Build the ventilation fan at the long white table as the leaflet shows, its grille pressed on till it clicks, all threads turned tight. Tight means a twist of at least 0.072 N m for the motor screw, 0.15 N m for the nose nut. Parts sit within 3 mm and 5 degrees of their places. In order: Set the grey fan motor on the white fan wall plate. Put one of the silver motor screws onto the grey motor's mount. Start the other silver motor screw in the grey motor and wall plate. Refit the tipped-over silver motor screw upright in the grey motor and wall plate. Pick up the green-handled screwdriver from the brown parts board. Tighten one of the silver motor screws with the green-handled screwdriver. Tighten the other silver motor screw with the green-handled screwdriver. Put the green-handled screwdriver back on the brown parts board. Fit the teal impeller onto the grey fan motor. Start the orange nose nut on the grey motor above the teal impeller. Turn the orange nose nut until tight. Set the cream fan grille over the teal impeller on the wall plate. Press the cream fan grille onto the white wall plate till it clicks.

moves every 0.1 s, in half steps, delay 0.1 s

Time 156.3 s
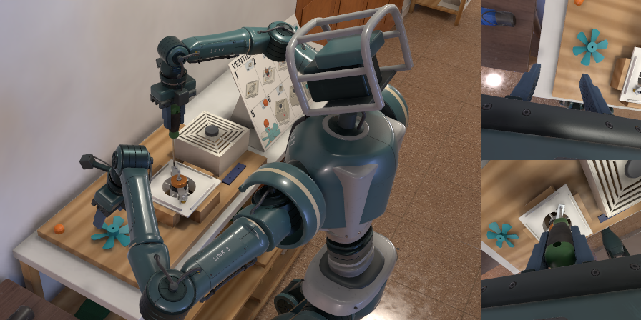C539 R472747581499600499569501572031e539700615 L442754499469593519553500585060e483722420

R500500500499378498500
R499500498497378499500
R500500500498380501500
R500500500500380500500
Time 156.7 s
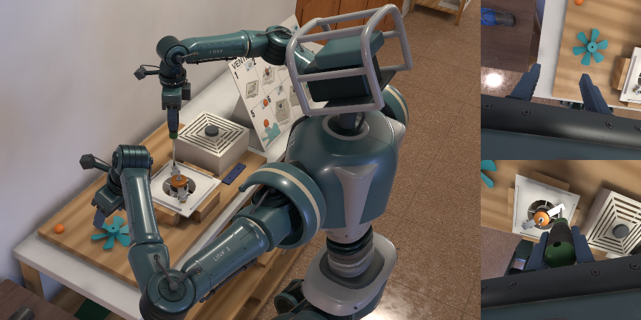C539 R472747581500600499488501599031e538703615 L442754499469593519553500585060e483722420

R500500500499380498500
R499500498499378498500
R498500501499378498500
R500500500500380500500
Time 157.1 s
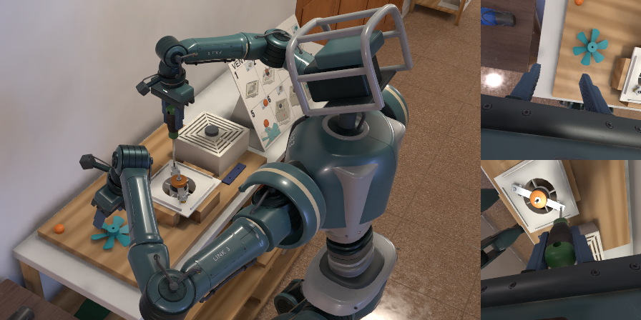C539 R472747581501600499417501555031e537705615 L442754499469593519553500585060e483722420

R500498500499380498500
R502498499499378498500
R500500500499380498500
R499500498499378498500
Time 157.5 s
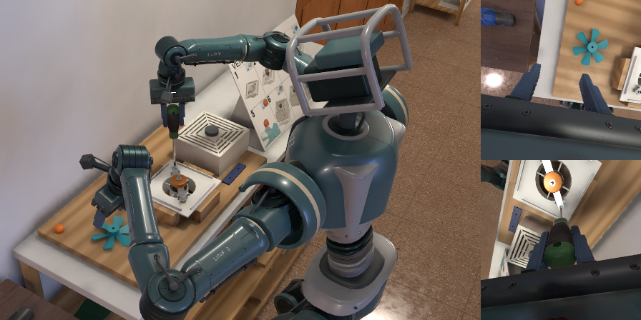C539 R472747581501600500404501472031e537707614 L442754499469593519553500585060e483722420

R500500500499380498500
R502502499499380498500
R502504499499388498500
R500508500500428500500
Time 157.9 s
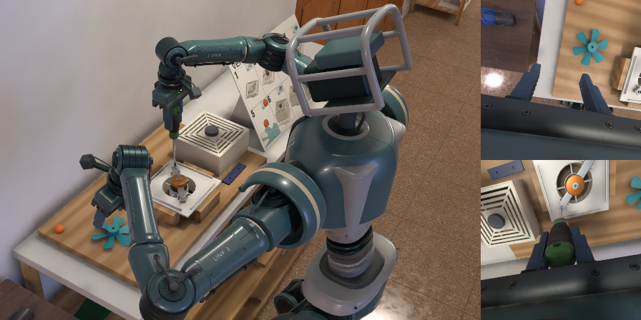C539 R472747581501600501459502409031e536708614 L442754499469593519553500585060e483722420

R500512500500480500500
R500510500500542500500
R500508500500588500500
R498506501500612500500
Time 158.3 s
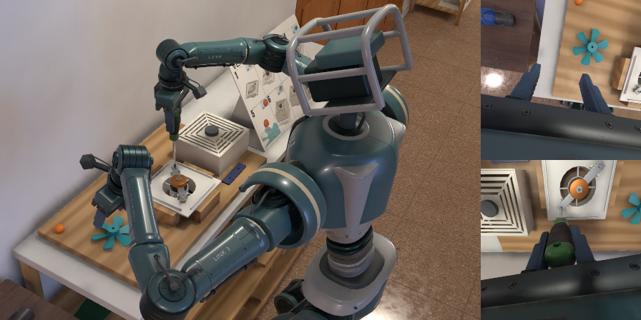C539 R472748581500600501459501409031e536709615 L442754499469593519553500585060e483722420

R500506500500618500500
R500506500500620500500
R500506500501618502500
R500506500500618500500
